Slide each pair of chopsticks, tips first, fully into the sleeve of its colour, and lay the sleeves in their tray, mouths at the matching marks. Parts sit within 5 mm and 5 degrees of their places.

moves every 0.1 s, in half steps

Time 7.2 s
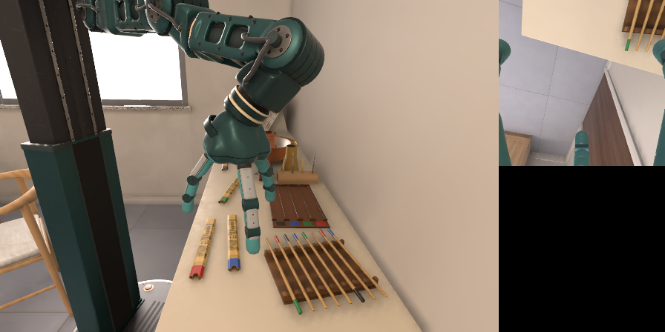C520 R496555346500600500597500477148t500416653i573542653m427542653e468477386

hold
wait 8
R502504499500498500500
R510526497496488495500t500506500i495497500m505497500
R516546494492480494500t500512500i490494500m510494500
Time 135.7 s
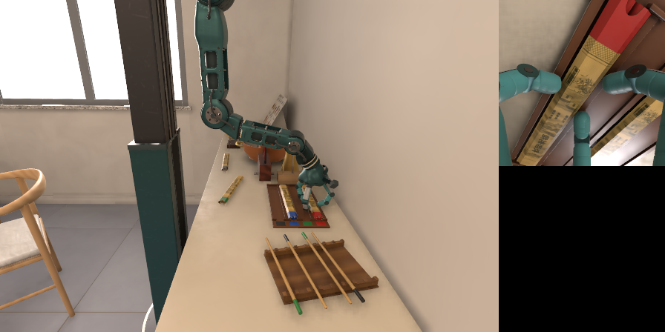C520 R555614457501600500400501500045t500469637i527515636m473516637e475535466

R500494500
R500488500
R500480500
R500476500
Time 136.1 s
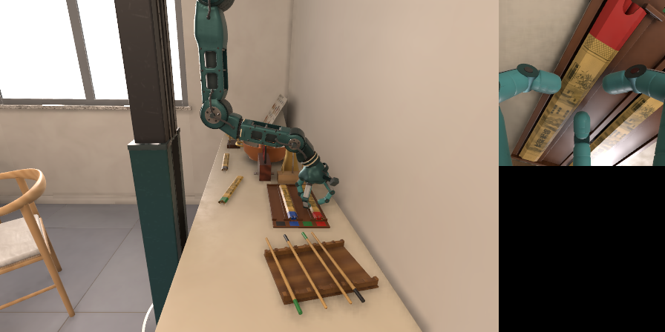C520 R555611457501600500400501500045t500469637i527515636m473516637e474535466

R498474501
R498476501
R500482500
hold
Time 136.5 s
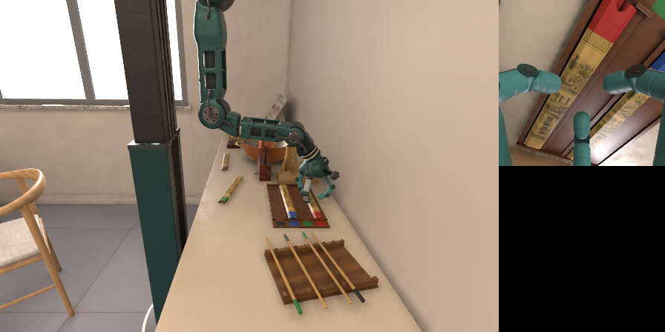C520 R555606457501600500400501500045t500469637i527515636m473516637e473535467

R502496499
hold
hold
hold
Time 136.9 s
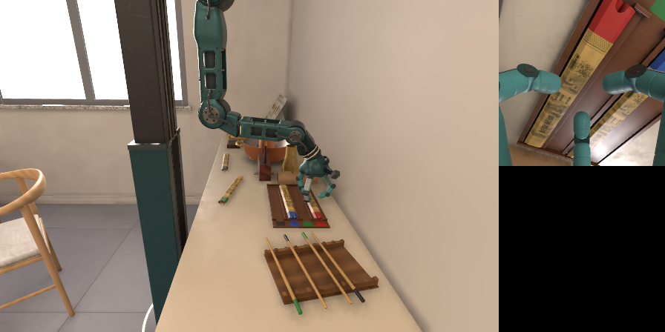C520 R555606457501600500400501500045t500469637i527515636m473516637e473535467

R498488494500492500500
R497478487500482500500
R495482475501468502500
R493490464501456502500
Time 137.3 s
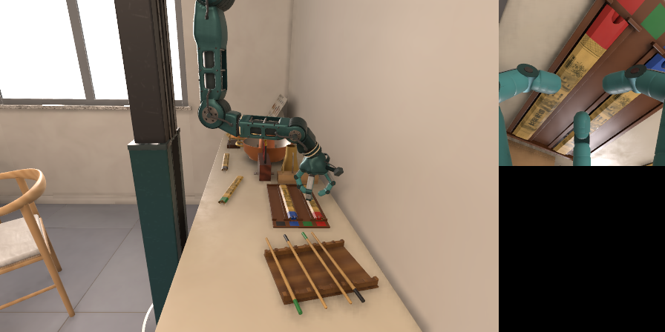C520 R554603453500600500401500483045t500469637i527515636m473516637e473535467

R493494456501446502500
R494496450500438500500
R494496447500434500500
R493496448501434502500
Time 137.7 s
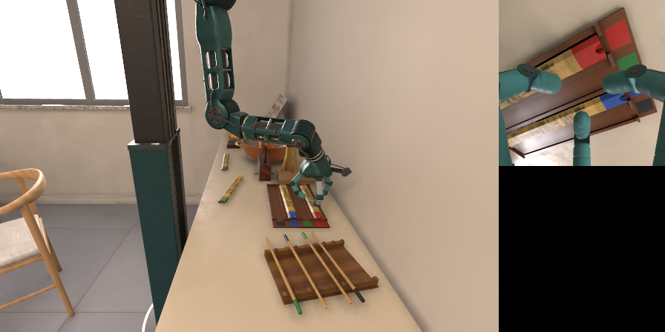C520 R553602443500600501418500443045t500469637i527515636m473516637e480535464

R493494448501434502500
R493494448500434503500
R491494447500434503500
R491496447498434501500
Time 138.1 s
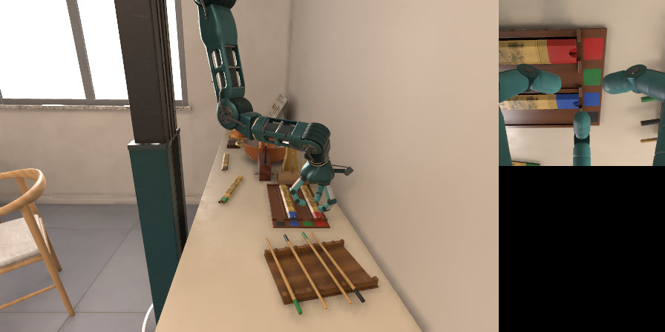C520 R551600432498600501453500412045t500469637i527515636m473516637e490533456

R494496447498436501500
R497496444497436500500
R503496439493436498500
R509498434489436496500
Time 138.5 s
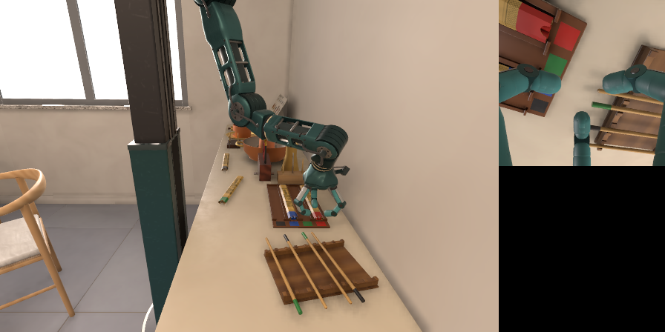C520 R550600420500600497498497400045t500469637i527515636m473516637e499529447

R511500430486436496500
R511500433486436496500
R509498437487436498500
R507496441489436499500
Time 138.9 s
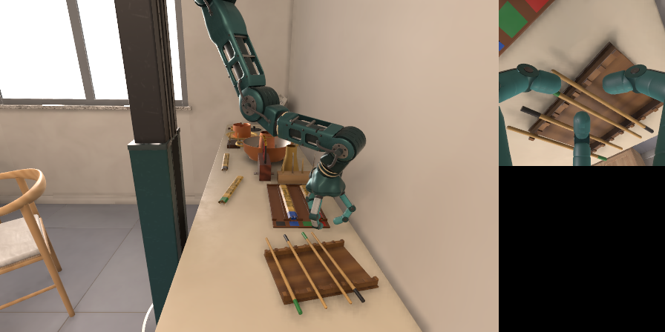C520 R552600406506599489542488410045t500469637i527515636m473516637e507524439

R504492446489436502500
R502488451490434503500
R502482453493434504500
R502476456494436505500
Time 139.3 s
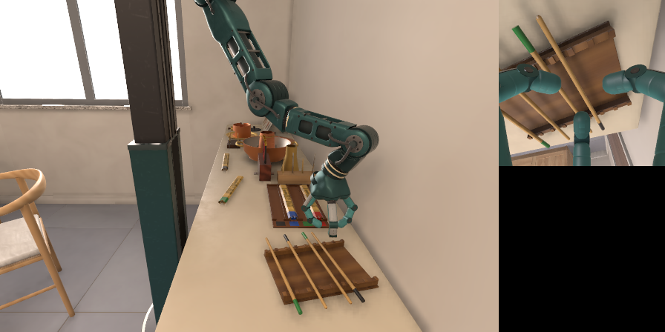C520 R553597395510599487579484440045t500469637i527515636m473516637e513520434

R500470457494436508500
R500464457494436508500
R498458457495436510500
R493452458498436510500
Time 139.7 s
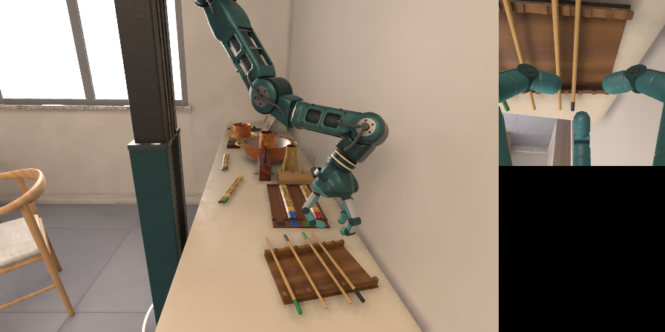C520 R552589386510599488598488483045t500469637i527515636m473516637e515517432

R490446464499438511500
R487446469503442513500
R483454477505452512500
R485466486505466509500
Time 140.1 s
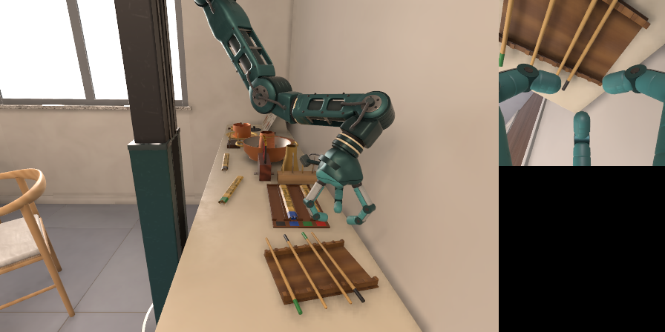C520 R549578380505600494598496521045t500469637i527515636m473516637e515517431

R490482495504482505500
hold
hold
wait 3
R503500500
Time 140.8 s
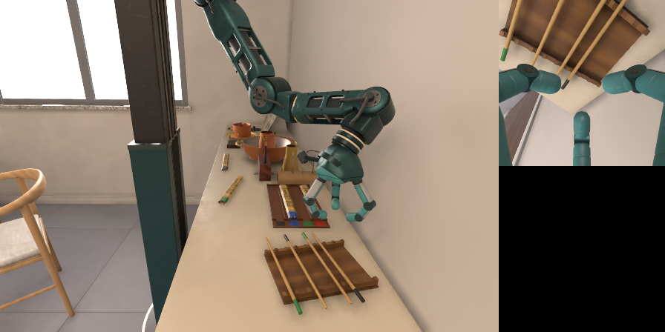C520 R549577380504600495597497525045t500469637i527515636m473516637e514517431

hold
hold
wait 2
Rt500494506i505503506m495503506
Rt500479514i519511514m481511514
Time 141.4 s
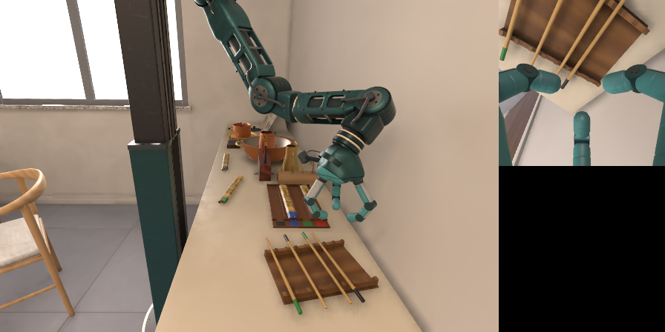C520 R549577380505600495597497525049t500467638i528516638m472516638e515517431

Rt500460516i531518516m470517516
Rt500460509i535520509m465520509
hold
Rt500485498i515509498m484509498
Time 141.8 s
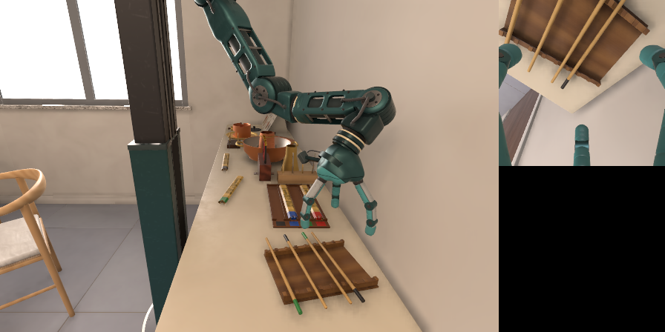C520 R549577380505600495597497525135t500423654i565538654m434538654e515517431

Ri508504499
hold
hold
hold
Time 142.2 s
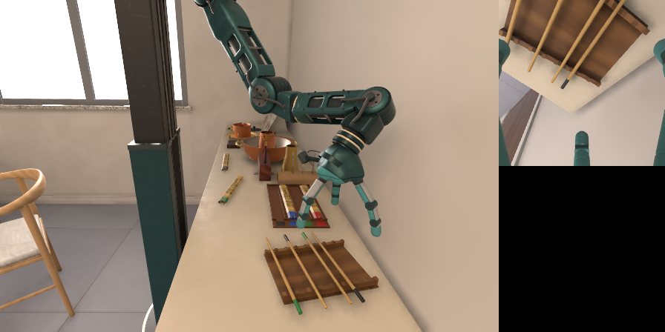C520 R549577380505600495597497525148t500415652i573542652m427542652e515517431

R500504500
R500516500e498516501
R500532500e498534501
R498548501e498546501
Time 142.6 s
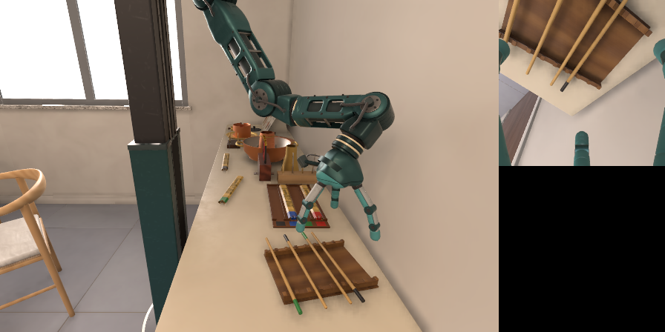C520 R549581380505600495597497525148t500415652i573542653m427542652e514520431

R500552500e500544500
R500552500e500544500
R500544500e501544502
R500532500e501544502
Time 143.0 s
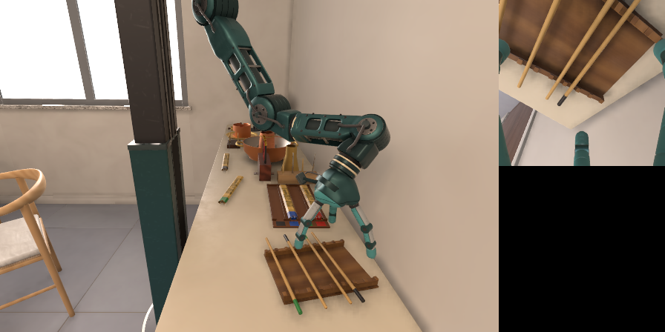C520 R549591380504600495597497525148t500415652i573542653m427542652e514530431

R500516500e501530502
hold
hold
hold
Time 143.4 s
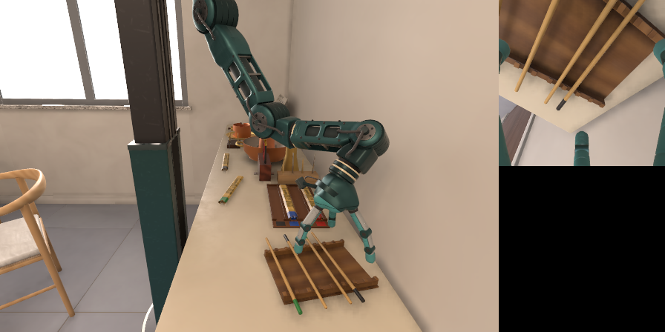C520 R549593380504600495597497525148t500415652i573542653m427542652e514534431

hold
R498502501t500503500i498499500m502499500
R500504503501500502500t500509500i493496500m507496500
R498504504t500513500i490494500m511494500
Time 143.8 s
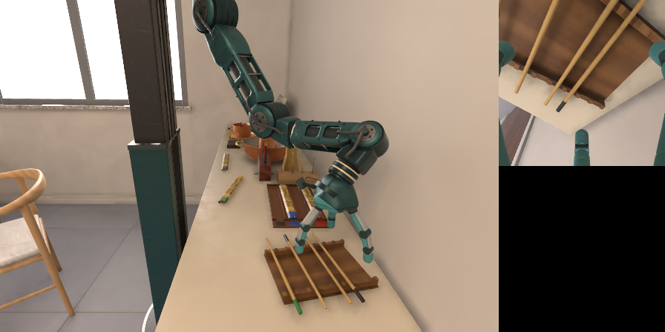C520 R549594380504600496597497525140t500422652i568539653m432539653e514533431

R498504501t500511500i491495500m510494500
R497504503t500507500i491495500m510494500
R497504503501502502500t500505500i491495500m510494500
R498504504t500504500i491495500m510494500
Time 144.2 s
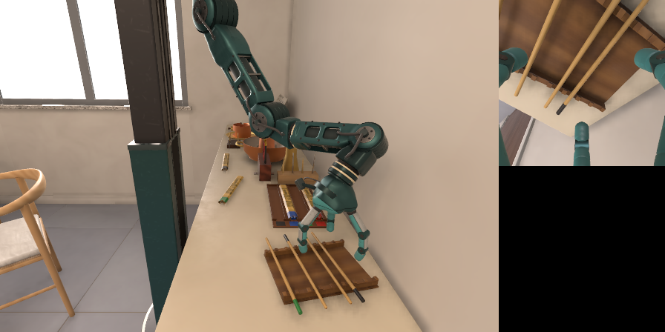C520 R548595381503600496597498525113t500433653i556532653m446531653e514534431

R498504501t500506500i491495500m510494500
R497504503501500502500t500507500i491495500m510494500
R497504503t500508500i491495500m510494500
R497504503t500508500i490494500m510494500
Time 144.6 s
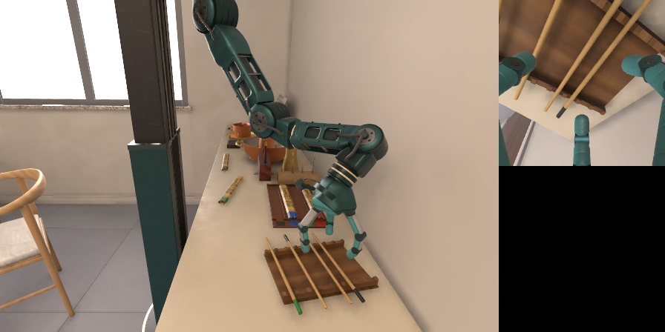C520 R548595381502600497597498524093t500440653i547527653m456525652e515533431

R500504503501502502500t500509500i490494500m510494500
R500504503t500509500i490494500m510494500
R498504501t500509500i489494500m510494500
R497506503t500511500i489494500m511494500
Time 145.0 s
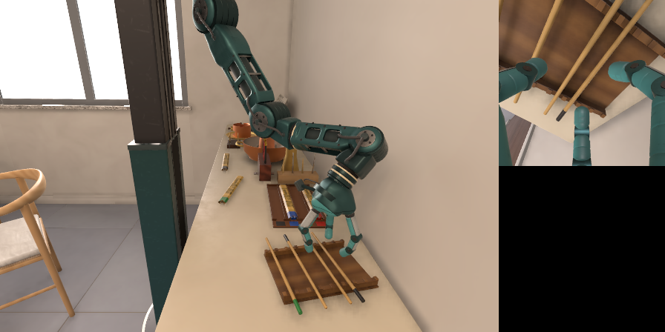C520 R547596382502600498597499524063t500453653i533519653m470517653e515533431

R497504503501500502500t500512500i489493500m511494500
R497504503t500512500i489493500m511494500
R498504501t500513500i488493500m506496500
R498504501500502500500t500513500i494497500m505497500
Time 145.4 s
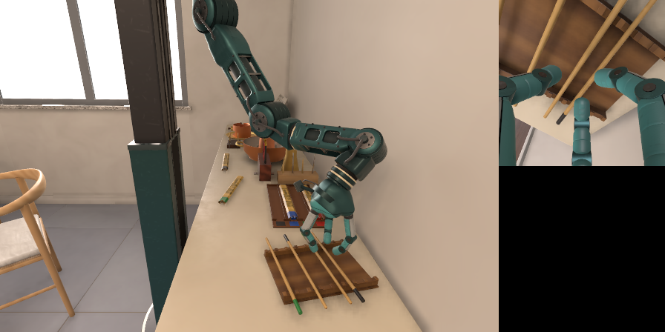C520 R547597382501600498597499523033t500470653i519511653m481511653e515533431

R498504501t500513500i495497499m504498500
R498504501t500503499i494496498m505497498
R498504501501500502500t500509495i485491492m515491492
R498504501t500502500i499500500m501500500
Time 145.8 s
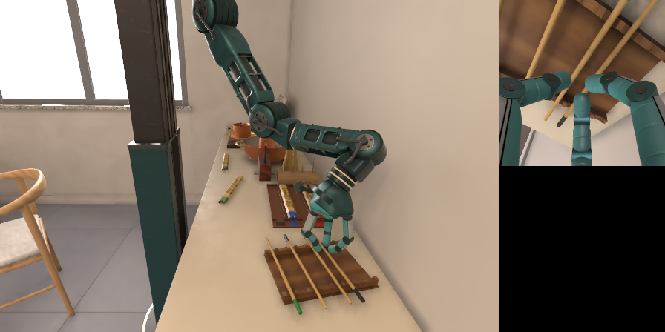C520 R547598382501600499597500523010t500481650i509505649m491505649e515533431

Rt500507498i495497497m505497497
R500504503t500511496i490494494m510494494
R500504503t500500502i506503503m495503503
R498504501501502502500m491505505
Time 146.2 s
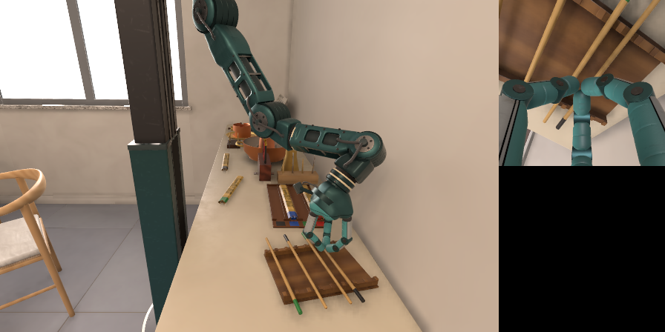C520 R546599383500600499597500523008t500486651i510506650m490506650e515533431

R498504501i509505504
R498504501
R498504501t500499500
R498504501
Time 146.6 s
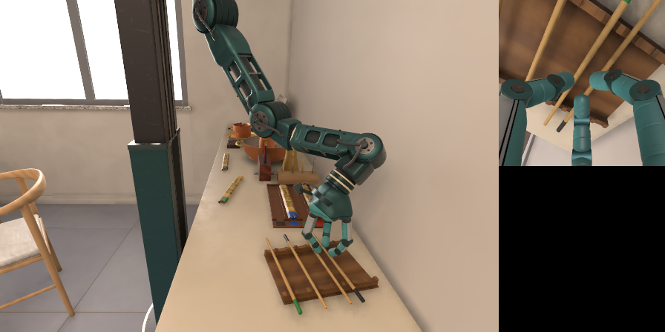C520 R546600383500600499598500522020t500482653i516509652m484509652e515533431

R498504501
hold
hold
hold
R500512500503502500500
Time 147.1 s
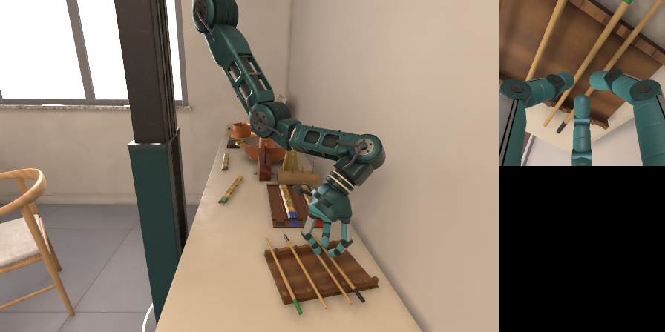C520 R546600383500600499598500522020t500482653i516509653m484509652e515533431

R500524500
R500526500
R500522500
R502518499
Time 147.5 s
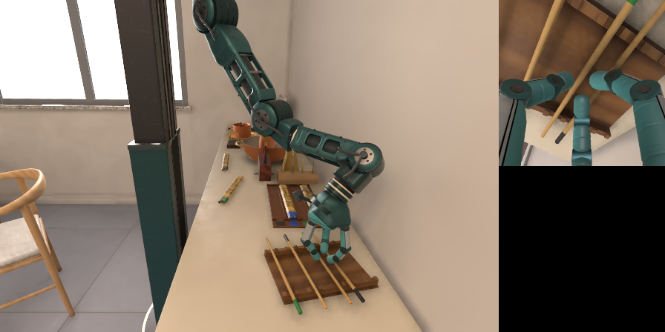C520 R546605383500600501598500521020t500482653i516509653m484509652e516532430

R501514502
R501508502
hold
hold
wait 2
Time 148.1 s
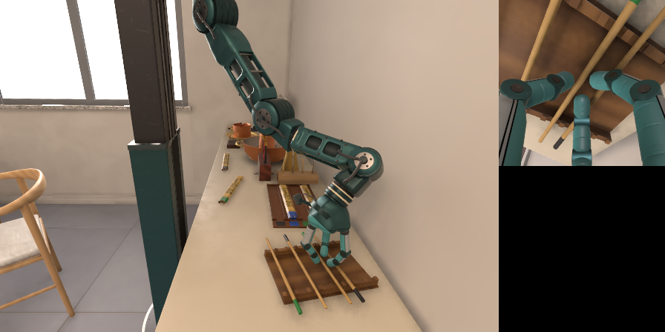C520 R546607383500600501598500521020t500482653i516509653m484509652e517531429

Rt500509500i495497501m505497501
Rt500513497
Rt500514496i494496500m506496500
Rt500512495m504498499
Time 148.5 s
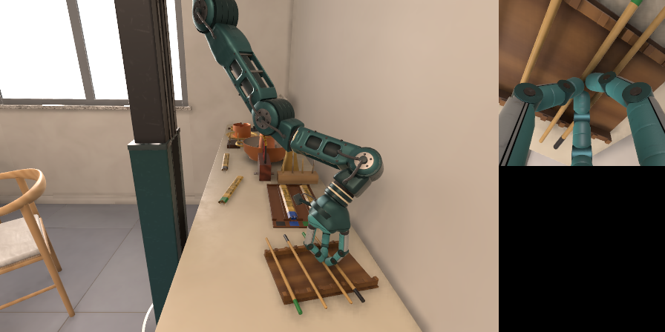C520 R546607383500600500598500521003t500495650i511506653m489506654e517531429

Rt500514493i497498499m504497498
R500502500t500514492i496498498m505497497
Rt500515492i494496497m507496496
Ri492495496m509495495
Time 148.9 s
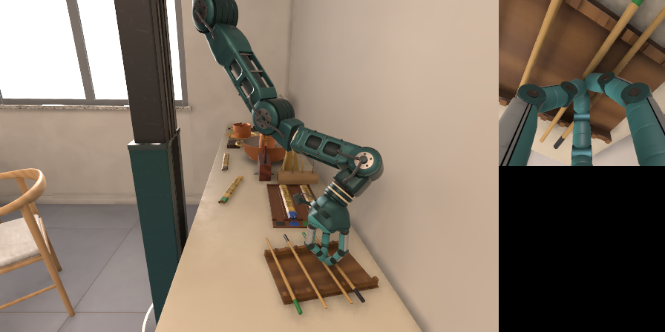C520 R546607383500600501598500521002t500497650i511506654m489506654e517531429

Rt500516491i490494494m510494494
Rt500513492m508495495
hold
hold
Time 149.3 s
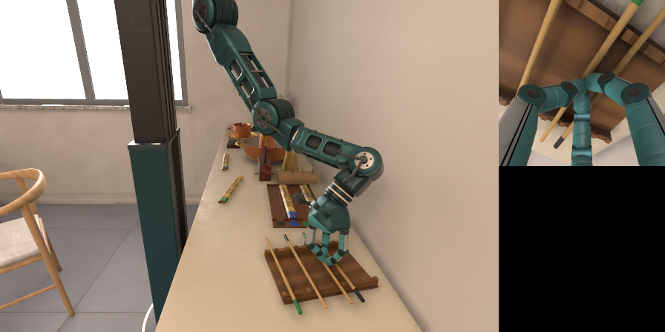C520 R546607383500600501598500521002t500497650i511506654m489506654e517531429

R500488500
R500474500
R500466500
R500466500
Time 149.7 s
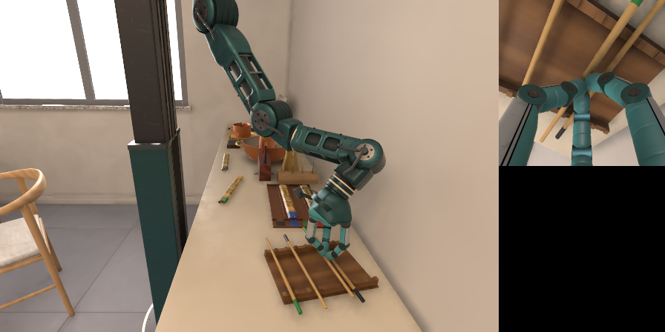C520 R546602383500600501598500521002t500496650i511506654m489506654e516532430

R498478501
hold
R500500500
hold
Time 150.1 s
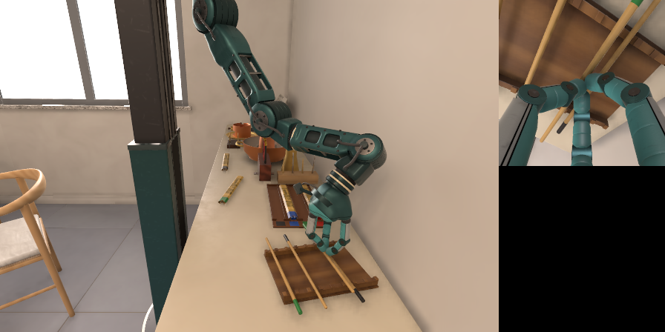C520 R546600383500600500598500521002t500496650i511506654m489506654e515533430

hold
hold
B497500502
B488500509
B476500519
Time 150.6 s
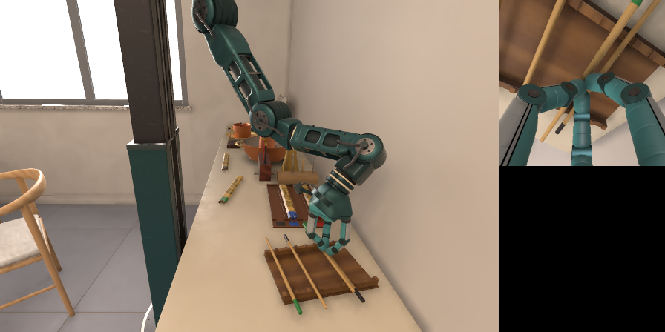C520 R546600384499600501597500522002t500496650i511506654m489506654e514533431

B463499526
R493496501 B452499531
R493496501 B443499538
B437498544
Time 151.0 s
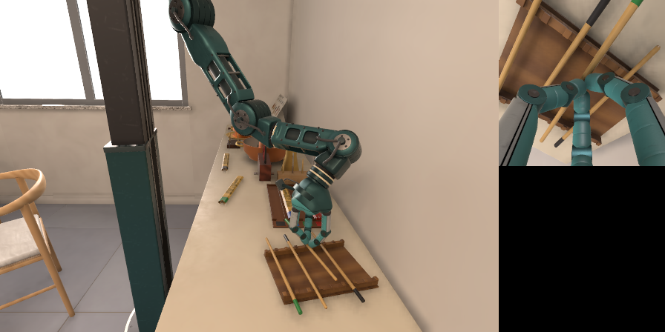C520 R535600391500600500595500532002t500496650i511506654m489506654e499533435

B434498549
B435498549
B438498548
B444498545
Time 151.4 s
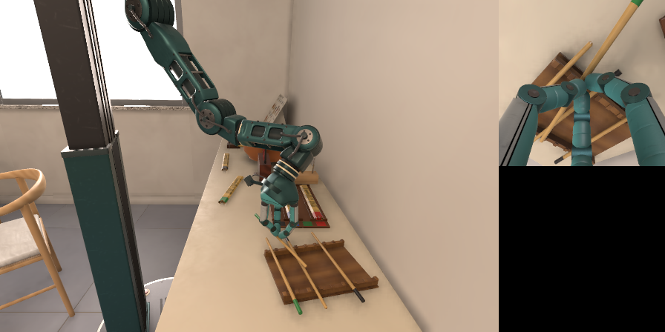C520 R517600399500600500589500545002t500496650i511506654m489506654e475533437

B452499538
B462499530
B474500521
B487500511
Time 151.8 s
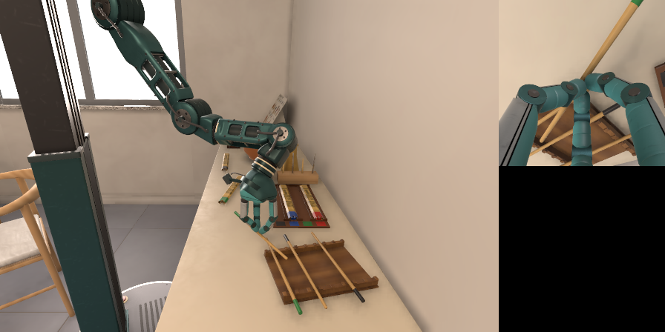C520 R506599403500600501585500553002t500496650i511506654m489506654e461533437

R506502500 B499500510
B506500524
B511500544
R501500504 B514501559
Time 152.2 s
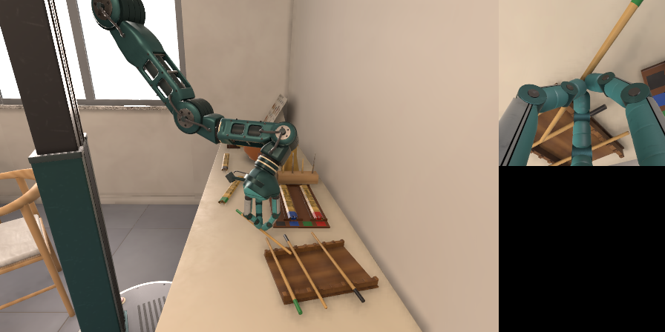C520 R510600409500600501582500558002t500496650i511506654m489506654e463533441

B516501566
R498500504 B516501564
B514501555
B510501540
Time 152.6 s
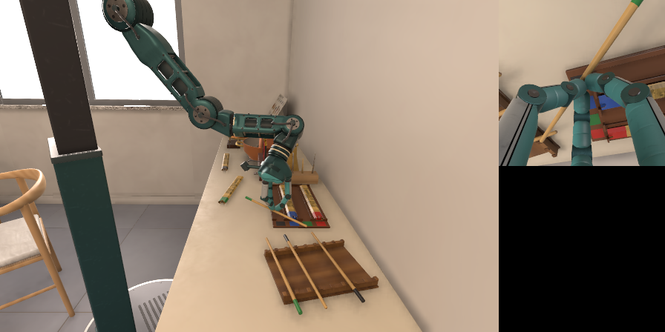C520 R520600435499600500570500571002t500496650i511506654m489506654e468533457

B505500520
R498498494
hold
hold
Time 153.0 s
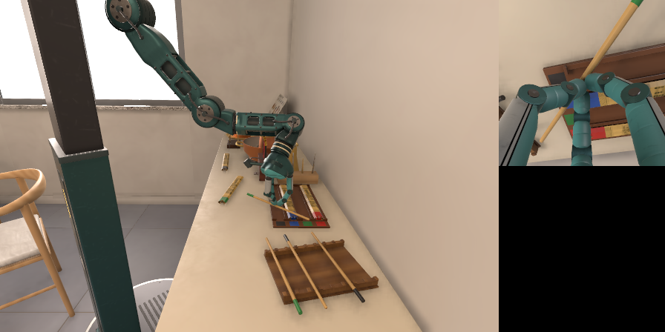C520 R522600439499600500567500574002t500496650i511506654m489506654e469533460

hold
hold
hold
hold
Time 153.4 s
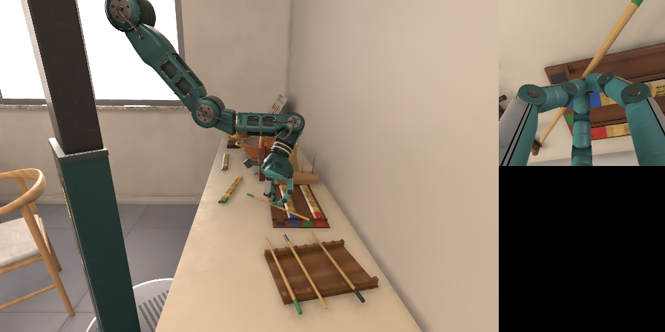C520 R522600439499600500567500574002t500496650i511506654m489506654e469533460

hold
R508498493499512493500
R516496488500528484500
R526494481500542476500
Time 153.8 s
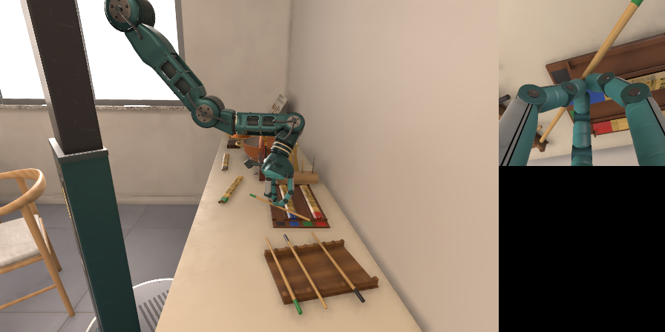C520 R523600438503600500572498570002t500496650i511506654m489506654e469533459

R530494474502552472500
R529494472504558470500
R525494474507560471500
R517496477509562474500
